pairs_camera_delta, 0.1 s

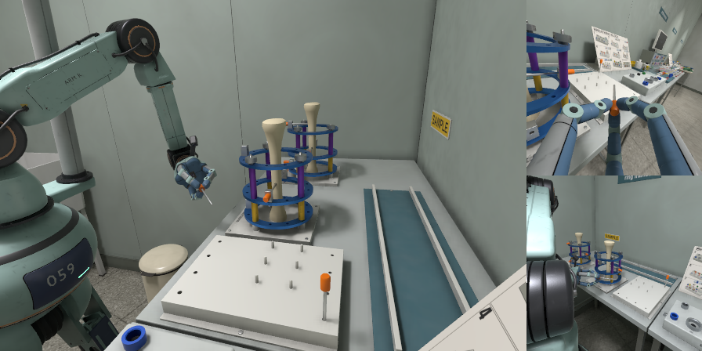R -156 29 714, 43 35 -83, -86 45 -25, 8, tips 0 -12 146, 11 6 146, -10 6 146. Base. Camera 349, -6 -94 -33

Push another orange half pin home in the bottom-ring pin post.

position x=+0 y=+10 z=+25 rotation rx=-8.0 ry=-12.5 rz=+3.9 grip=-8 thumb thumb_x=+0 thumb_y=+13 thumb_z=-7 index index_x=-16 index_y=-10 index_z=-10 middle middle_x=+18 middle_y=-10 middle_z=-12 | base forward=+0 left=+0 turn_left=+0.0
